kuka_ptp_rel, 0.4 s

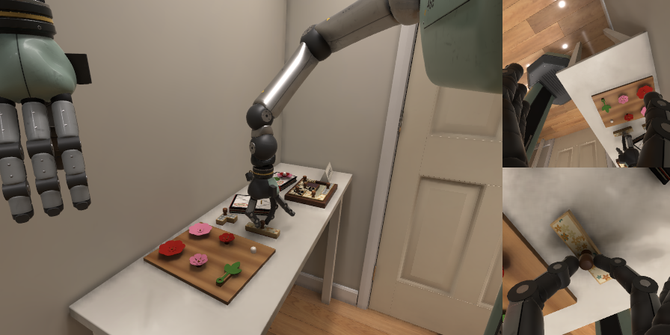R joints 76 44 -124 95 -47 -14 -93, 434 -287 43, 0 -1 -100, -62 -78 1, 15, tips 0 -17 145, 23 102 129, 0 15 147, -23 98 133. L joints 114 36 -120 102 -71 16 -66, 540 210 352, 0 -1 -100, 77 -64 0, 126, tips 0 76 145, 23 -74 147, 0 -74 147, -23 -74 147. Torso joints 897. Base. Camera 230 418 462, 31 -90 -32, -95 -32 0

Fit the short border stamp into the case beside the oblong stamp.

R: PTP_REL {A1 -0.10, A2 -0.11, A3 0.01, A4 -0.28, A5 0.09, A6 0.11, A7 -0.11}
R: GRIP(0.0)
R: SET_thumb({thumb_x 0.0, thumb_y 10.0, thumb_z -3.9})
R: SET_index({index_x 0.0, index_y -6.1, index_z 5.2})
R: SET_middle({middle_x 0.0, middle_y -14.7, middle_z -6.8})
R: SET_ring({ring_x 0.0, ring_y -6.6, ring_z 6.7})
L: PTP_REL {A1 -0.02, A2 -0.03, A3 -0.01, A4 -0.08, A5 0.01, A6 0.03, A7 -0.05}
